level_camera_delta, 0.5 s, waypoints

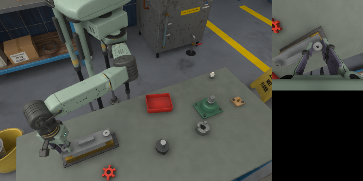R -307 711 302, 0 100 0, -99 0 11, 26. Base. Camera 1670, -2 77 64, 100 2 0

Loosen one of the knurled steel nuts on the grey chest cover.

R500500499500373500495 B500500500
